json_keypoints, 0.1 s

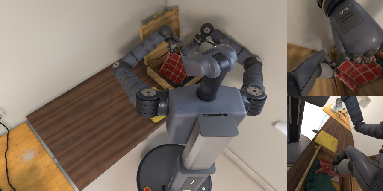R 473 -35 178, -2 3 -100, -51 86 4, 0, tips 13 38 125, 21 50 125, 4 49 127, -12 47 122, -28 49 109. L 565 38 176, -6 6 -100, -68 73 8, 0, tips 16 -39 125, 21 -52 126, 4 -48 125, -13 -47 122, -28 -49 109. Base. Camera -504 303 1266, 57 -6 -82, -4 -100 4
{"right": {"points": [475.1, -38.6, 297.6, 477.8, -43.6, 177.4, 467.6, -26.5, 178.1], "thumb": [13.2, 38.1, 124.9], "index": [21.2, 49.7, 125.4], "middle": [3.6, 49.3, 126.6], "ring": [-12.3, 46.8, 121.6], "little": [-27.9, 49.5, 109.2]}, "left": {"points": [571.4, 30.5, 296.0, 557.9, 45.4, 177.3, 571.5, 30.9, 175.6], "thumb": [16.2, -38.7, 125.4], "index": [20.6, -52.4, 126.2], "middle": [4.2, -48.4, 125.1], "ring": [-12.6, -46.9, 121.9], "little": [-28.1, -49.1, 109.2]}, "base": [0.0, 0.0, 0.000]}

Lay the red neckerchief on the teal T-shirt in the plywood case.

{"right": {"points": [482.1, -47.3, 288.4, 484.1, -51.4, 168.1, 473.9, -34.2, 169.0], "thumb": [17.6, 63.0, 114.5], "index": [20.1, 36.9, 120.1], "middle": [4.6, 41.6, 122.1], "ring": [-12.3, 46.7, 121.5]}, "left": {"points": [577.5, 21.3, 286.8, 563.4, 37.1, 168.2, 577.0, 22.5, 166.4], "thumb": [17.0, -63.9, 115.2], "index": [19.5, -36.6, 120.0], "middle": [4.6, -42.7, 122.4], "ring": [-12.6, -46.8, 122.0], "little": [-28.0, -49.1, 109.2]}, "base": [0.3, 0.0, 0.000]}
